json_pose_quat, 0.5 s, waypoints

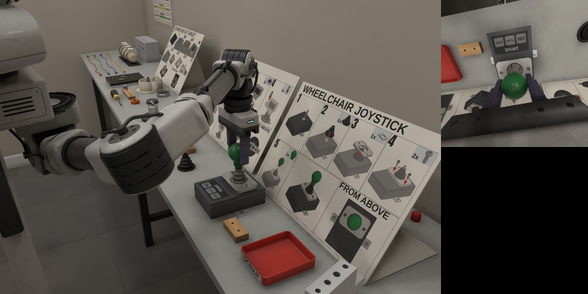R 616 -181 124, -1 -1 -100, 11 99 -1, 46. Base. Camera 124 -840 541, 50 75 -43, 82 -57 -4
{"arm": {"position": [0.616, -0.181, 0.124], "rotation": [0.006, -0.053, -0.999, 0.004], "gripper": 0.046}, "base": [0.000, 0.000, 0.000]}

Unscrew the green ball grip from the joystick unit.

{"arm": {"position": [0.617, -0.182, 0.124], "rotation": [0.000, 0.501, -0.865, -0.003], "gripper": 0.036}}
